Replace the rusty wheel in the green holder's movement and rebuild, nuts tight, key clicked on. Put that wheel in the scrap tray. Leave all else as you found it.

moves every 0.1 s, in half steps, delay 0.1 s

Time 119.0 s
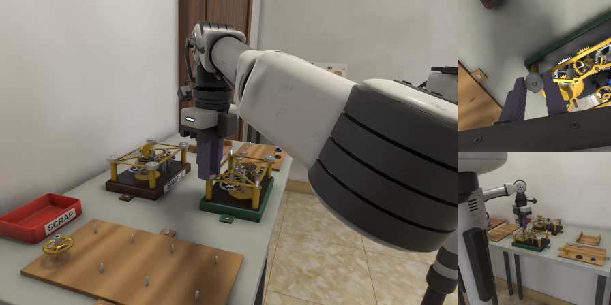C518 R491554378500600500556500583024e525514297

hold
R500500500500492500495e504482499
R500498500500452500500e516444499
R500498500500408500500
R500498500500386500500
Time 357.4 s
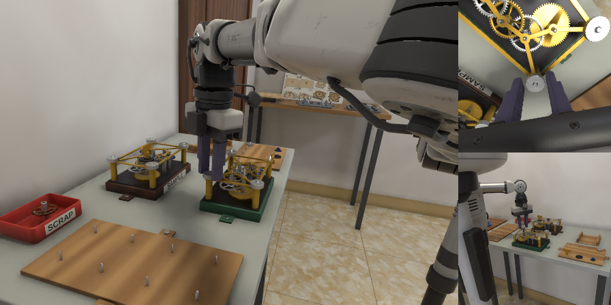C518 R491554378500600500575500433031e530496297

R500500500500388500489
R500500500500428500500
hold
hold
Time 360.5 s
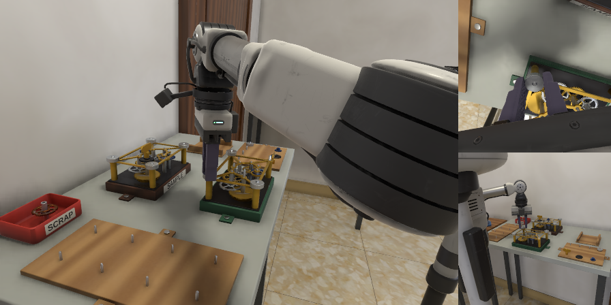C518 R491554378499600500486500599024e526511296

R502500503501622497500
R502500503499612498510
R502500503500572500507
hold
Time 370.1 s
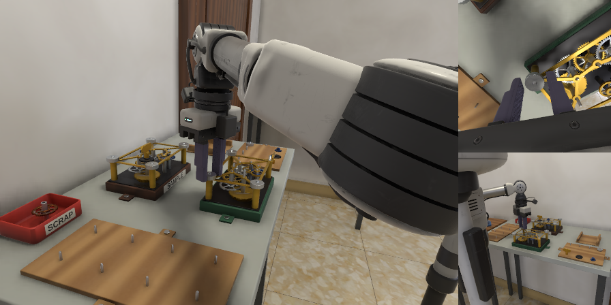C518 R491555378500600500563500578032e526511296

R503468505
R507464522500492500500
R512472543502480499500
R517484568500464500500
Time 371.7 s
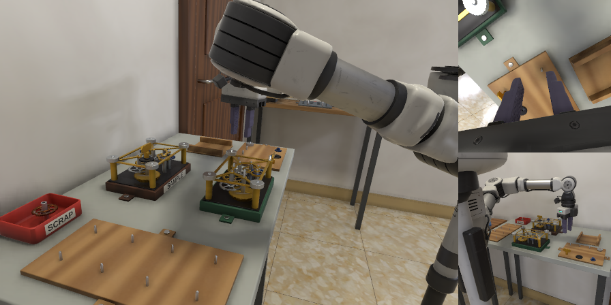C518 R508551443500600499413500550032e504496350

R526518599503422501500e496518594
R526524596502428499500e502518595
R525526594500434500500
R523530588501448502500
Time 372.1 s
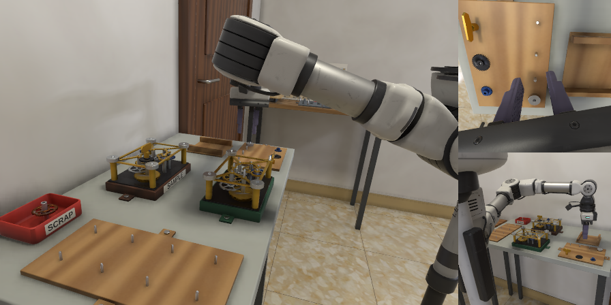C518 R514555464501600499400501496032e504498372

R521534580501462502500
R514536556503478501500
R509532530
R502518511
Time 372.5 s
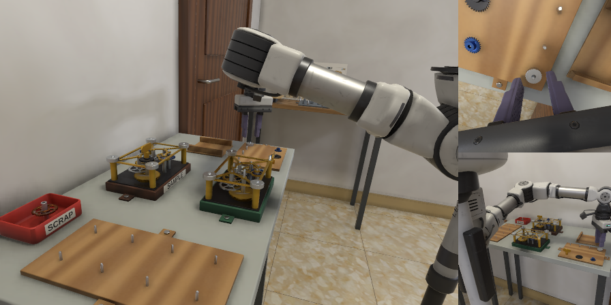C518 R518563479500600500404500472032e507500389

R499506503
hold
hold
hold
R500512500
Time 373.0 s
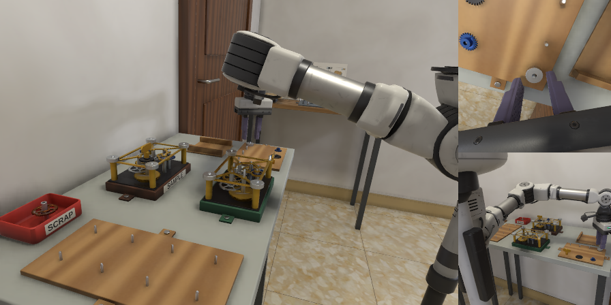C518 R518564479500600500404500472032e507502390

R500522500
R500526500
R500520500
R501512497
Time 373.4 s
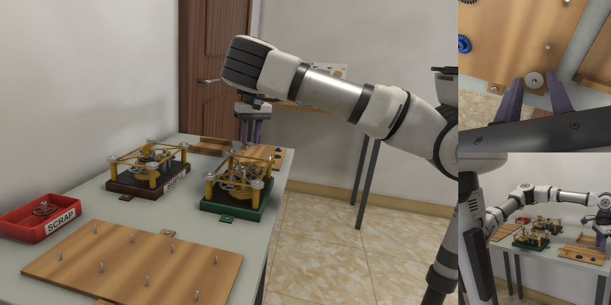C518 R518568479500600500404500472032e507503390

hold
R500500500
R501500502500500500487
R500500500
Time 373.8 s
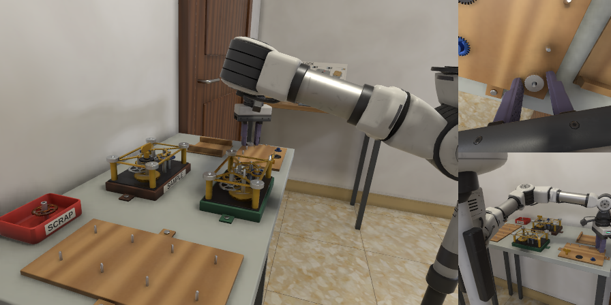C518 R518569479500600501404500472032e506504390

hold
hold
hold
hold
hold
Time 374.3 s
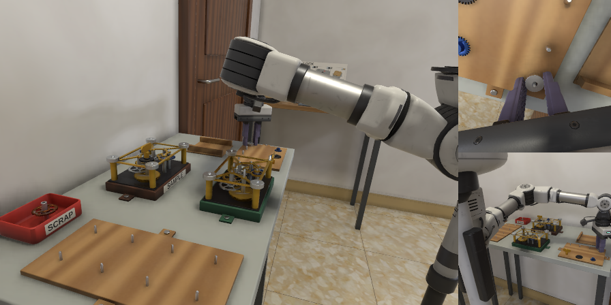C518 R518569479500600500404500472024e506504390

hold
R500494500
R500486500
R500476500
R501470497498498501500
R500464483500490500500
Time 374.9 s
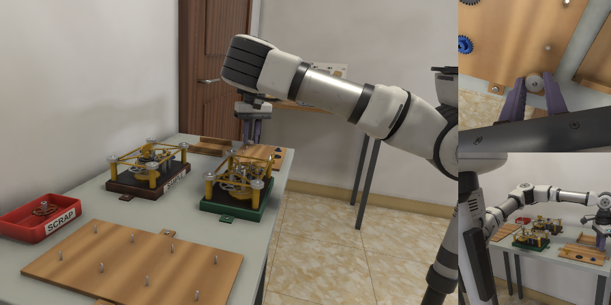C518 R518567479500600500404500472024e507503390

R503462462500480500500
R504460435500462500500
R508458415499448498500e487478420
R508460405499436498500e486488408
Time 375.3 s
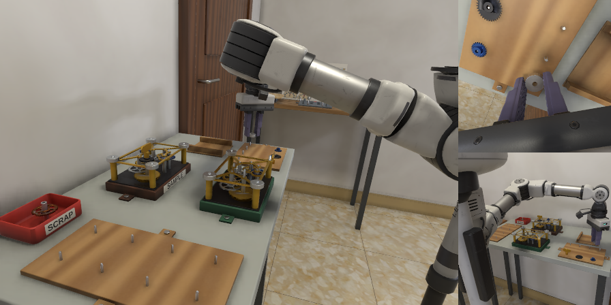C518 R519559471499600500410500457024e506497382

R508464401499428498500e485506406
R508464398499422498500e494498402
R508466398499418498500e505484400
R508468398500418500500e507494403
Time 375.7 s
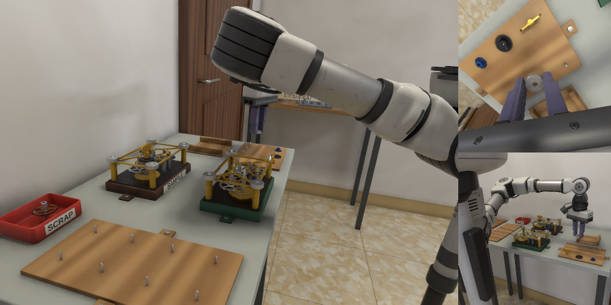C518 R520550450500600500443500418024e504495361

R508470398500420500500e514494399
R508472398499426498500e526482396
R510474397499432498500e528494399
R509480402499444498500e524516404
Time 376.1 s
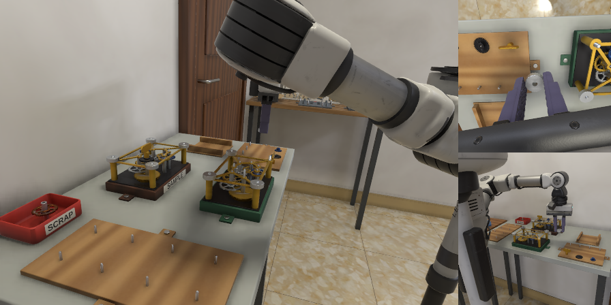C518 R522544428499600501497501400024e507492339

R507488411499456498500e528516413
R506498433499474498500
R502506457
R501506480
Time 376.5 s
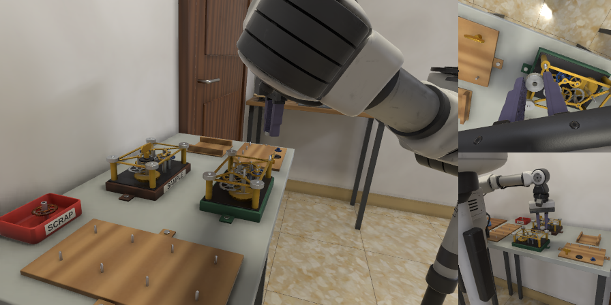C518 R523541410500600500530501404024e513495321

hold
R500500500
hold
hold
R502512499
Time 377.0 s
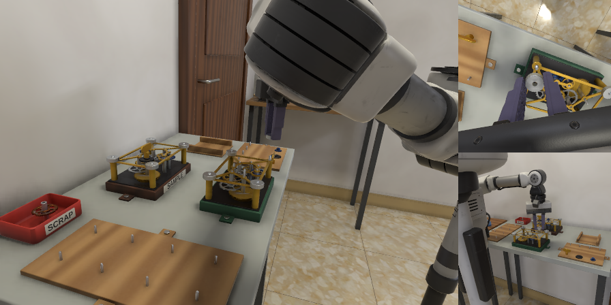C518 R524542407500600500530500405024e514496319

R501524497
R501536497
R501540497
R502536499
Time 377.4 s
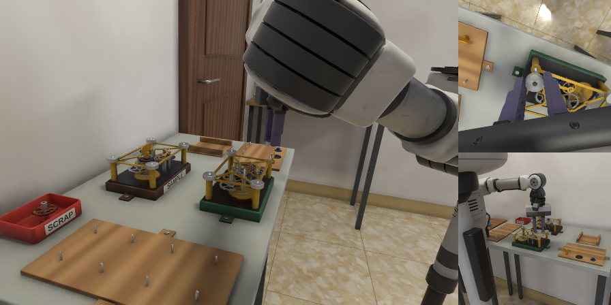C518 R524546407500600500530500405024e513497318

R500526500
R500518500
R500514500
R500510500
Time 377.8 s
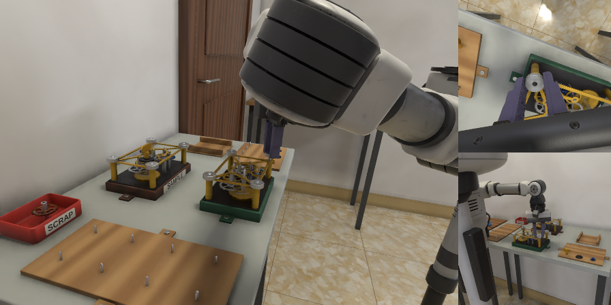C518 R524553407500600500530500405024e513500318

hold
hold
R500502500500548500500e489528502
R500502500500596500500
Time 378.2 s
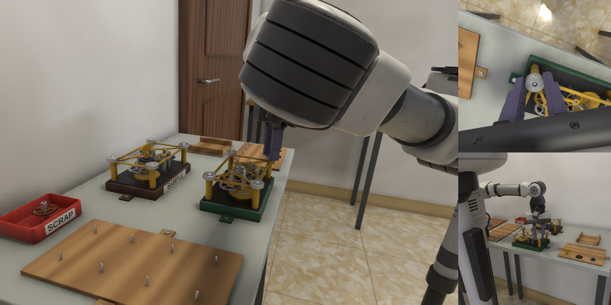C518 R524554407500600500530500405024e513500317

R501502502500616500500
R501502502500616500500
R501502502500616500500e495516503
R501502502500618500500e500502500
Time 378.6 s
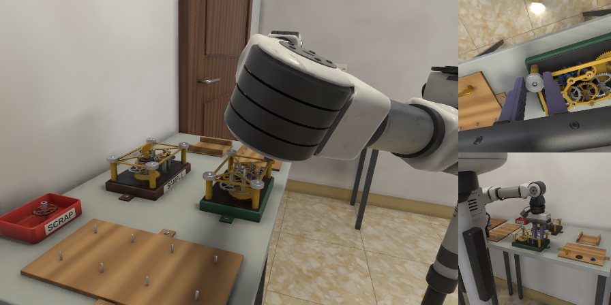C518 R524554406500600500455500410024e509509319

R501502502500618500500e501498502
R502502503499618498500e498500501
R502502503499618498500e499496503
R502502503500618500500
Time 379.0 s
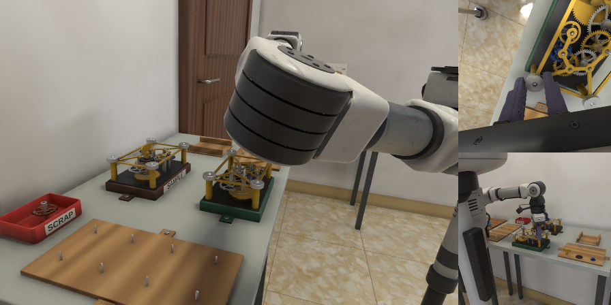C518 R523554406500600500403499475024e510509319

R502502503502618499500e500504500
R503500505501618497500e498504504
R505500504499618498500e500494500
R505500504499618498500e497504502
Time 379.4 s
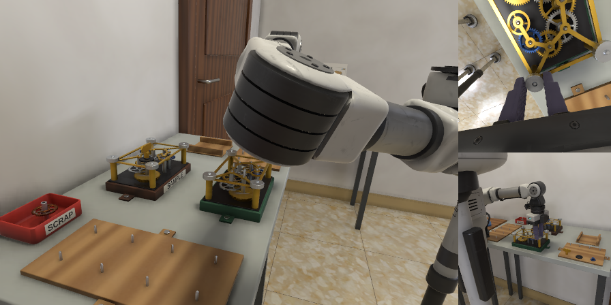C518 R523554406499600500418500558024e509510319

R504500502502618499500e503494498
R504500502501618497500e500502500
R503500501499616498500e502494499
R501500502500616500500
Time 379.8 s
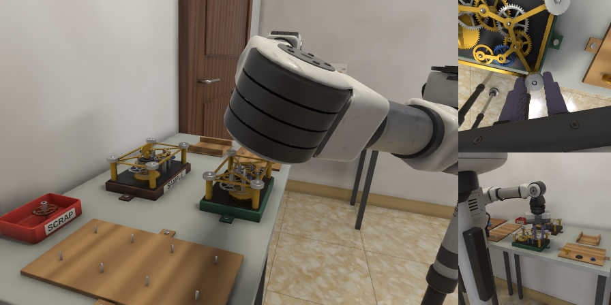C518 R524554407500600500491500600024e509509319

R501500502500616500500e498504501
R501500502500616500500e499500503
R501500502500616500500e500500500
R502500503500610500510e499498503
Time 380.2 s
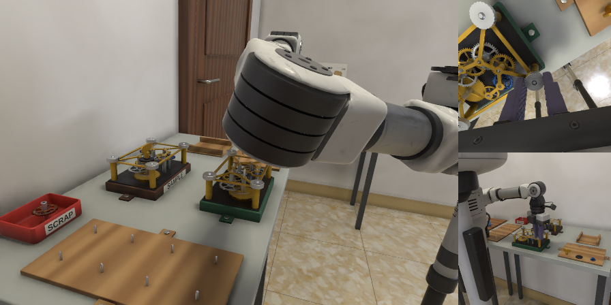C518 R524554406500600500570500572024e509510319

R502500503500570500507
hold
hold
hold
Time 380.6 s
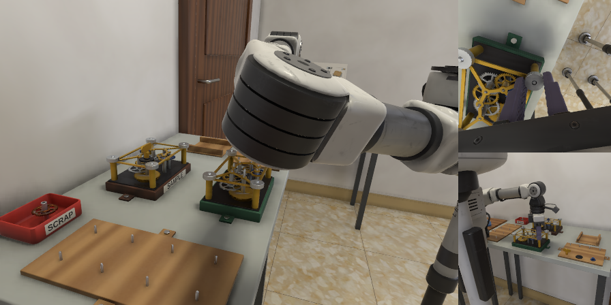C518 R524554407500600500596500527030e509510319

R500500500500500500500
R500500500500492500500
R500500500500450500500
R499500498500406500500e515456490
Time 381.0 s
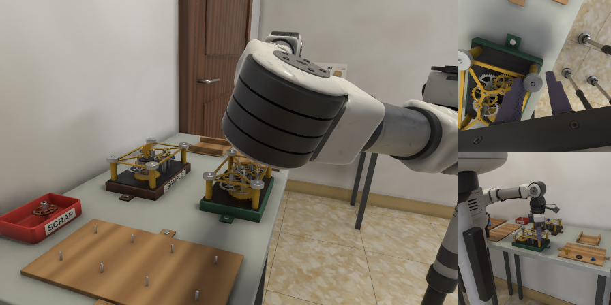C518 R524554407500600500596500529031e509510319

R499500498500384500500
R500500500502380499500
R500500500502380499500
R500498500500380500500e515464497
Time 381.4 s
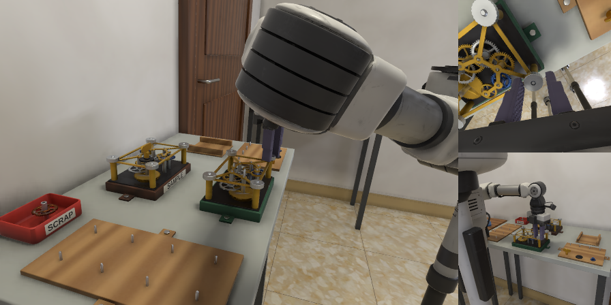C518 R524554407500600500547500588031e513500317

R500498500500378500500e511476498
R498500501502378499500e502500499
R499500498500380500500e501500497
R500500500500380500500e498504497
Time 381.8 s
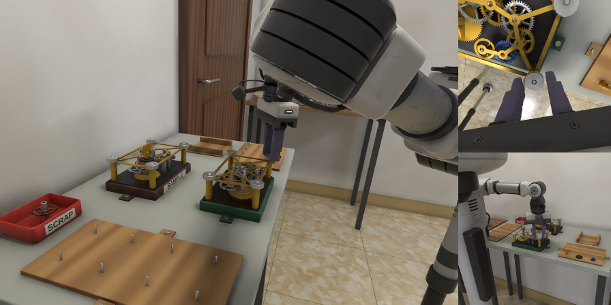C518 R524554407500600500460500592031e515495317

R500500500500380500500e499502498
R500500500500380500500e501498497
R500500500500378500500e499504498
R500500500501378502500e502496499
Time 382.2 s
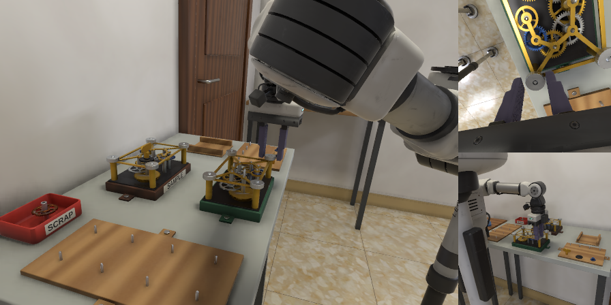C518 R524554407500600500404500527031e515495317

R500500500501380502500e500502500
R500500500500380500500e500500500
R500502500502380499500e500502500
R500500500500380500500e499500498
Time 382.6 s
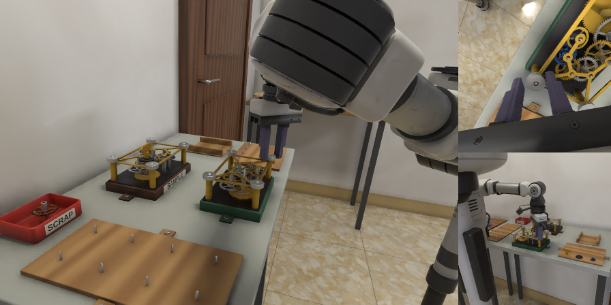C518 R524554407500600500419500442031e515495317

R500500500500380500500e502496499
R500500500500380500500e498504501
R500500500500378500500e500498500
R500500500500378500500e498502501
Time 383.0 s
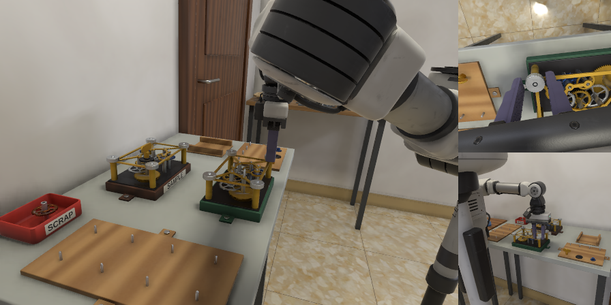C518 R524554407500600500495500400031e515495317

R500500500500380500500
R500500500501388502489e518464498
R500498500501428502500
hold
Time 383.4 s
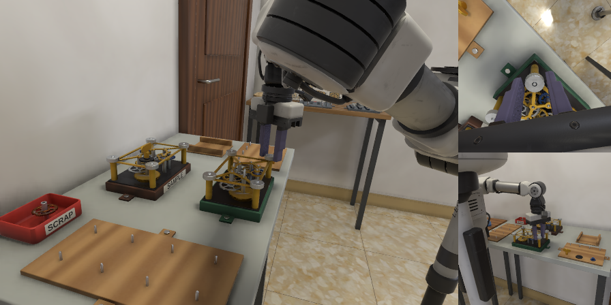C518 R524554407500600500573500432031e517491317

hold
hold
R502502499499500498500
R502502499499508498495
R502502499499550498500
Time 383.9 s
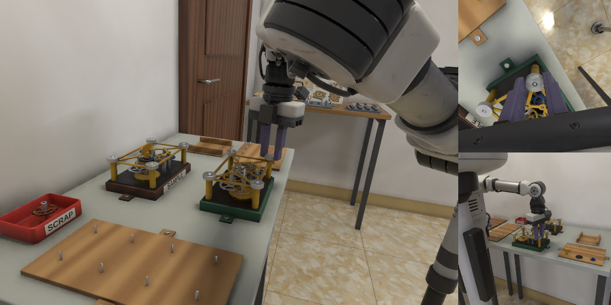C518 R524554407499600500581501441024e517490317

R502502499499596498500
R502502499500618500500
R500502500500622500500e475562505
R500502500500622500500
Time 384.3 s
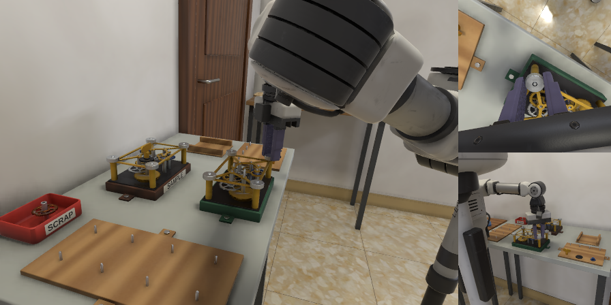C518 R524554407500600500536500407024e514497317

R501502502500622500500
R501502502500622500500
R501502502500622500500e492524506
R501502502500624500500
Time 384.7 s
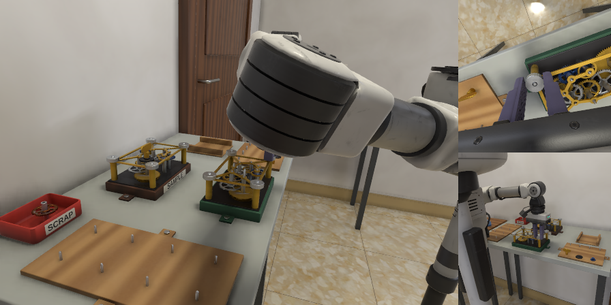C518 R524554406500600500450500413024e510508318

R501502502500624500500e501498502
R502502503500622500500
R502502503500622500500e501496504
R502502503499624498500e498502504
